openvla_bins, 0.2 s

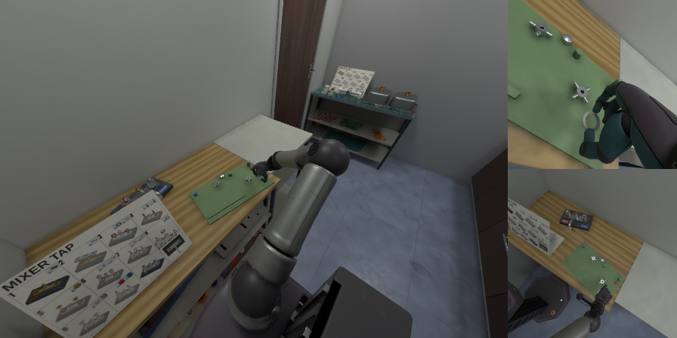R 31 54 980, -1 72 69, -67 -52 53, 17, tips 17 24 107, 18 68 108, 6 45 64, -10 41 58, -22 41 52. Base. Camera 756, 0 -73 -68

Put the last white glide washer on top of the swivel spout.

108 114 110 128 128 128 5 128 128 128 128 128 128 128 128 128 128 128 128 128 128 128 128 128 128
